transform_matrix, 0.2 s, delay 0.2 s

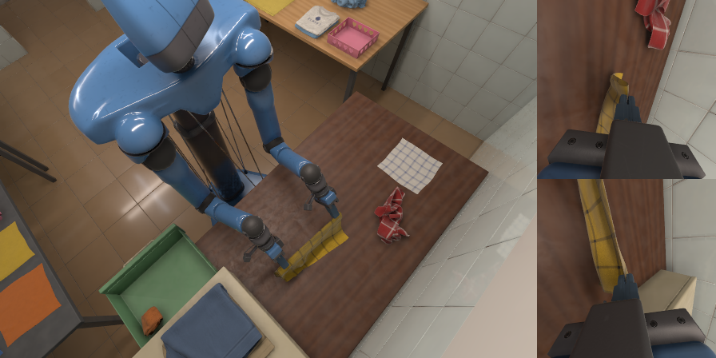R 557 -150 143, 64 0 -77, 77 -3 64, 2. L 566 136 143, 64 -1 -77, 76 -4 64, 2. Base. Camera 686 -232 1232, -35 24 -90, 70 71 -8
right matrix: 0.026 0.766 0.642 0.557 1.000 -0.030 -0.004 -0.150 0.016 0.642 -0.766 0.143; gripper: 0.002
left matrix: 0.035 0.765 0.643 0.566 0.999 -0.041 -0.006 0.136 0.022 0.643 -0.766 0.143; gripper: 0.002
base: 0.000 0.000 0.000

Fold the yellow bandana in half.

right matrix: 0.024 0.737 0.676 0.518 1.000 -0.029 -0.005 -0.151 0.016 0.676 -0.737 0.116; gripper: 0.001
left matrix: 0.034 0.736 0.676 0.528 0.999 -0.040 -0.006 0.137 0.023 0.675 -0.737 0.116; gripper: 0.000
